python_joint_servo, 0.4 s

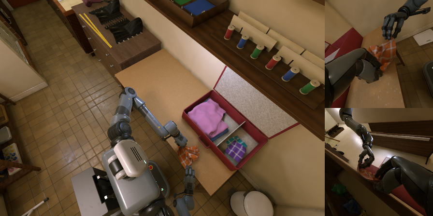R joints 19 68 -91 115 59 56 -25, 367 -101 18, 55 67 -49, 31 38 87, 14, tips 17 31 124, 25 61 125, 6 62 125, -13 40 67. L joints 42 68 -80 131 42 -36 22, 404 66 35, -3 0 -100, -45 89 1, 0, tips 18 -43 121, 24 -57 125, 6 -52 123, -14 -43 56. Torso joints 659. Base. Camera 132 -132 1218, 24 40 -88, 86 -51 0
right.servo_j([0.332, 1.192, -1.589, 2.001, 1.030, 0.985, -0.445])
right.gripper.move(0.014)
right.move_thumb(0.017, 0.031, 0.124)
right.move_index(0.025, 0.061, 0.125)
right.move_middle(0.006, 0.062, 0.125)
right.move_ring(-0.013, 0.040, 0.067)
left.servo_j([0.733, 1.187, -1.395, 2.280, 0.727, -0.624, 0.376])
left.gripper.move(0.000)
left.move_thumb(0.018, -0.043, 0.121)
left.move_index(0.024, -0.057, 0.125)
left.move_middle(0.006, -0.052, 0.123)
left.move_ring(-0.014, -0.043, 0.056)
torso.move(0.659)
base.move(0.000, 0.000, 0.000)

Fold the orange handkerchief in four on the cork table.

right.gripper.move(0.000)
right.move_thumb(0.017, 0.039, 0.124)
right.move_index(0.023, 0.049, 0.124)
right.move_middle(0.006, 0.053, 0.125)
left.move_thumb(0.022, -0.069, 0.108)
left.move_index(0.022, -0.036, 0.116)
left.move_middle(0.006, -0.038, 0.115)
left.move_ring(-0.013, -0.042, 0.057)
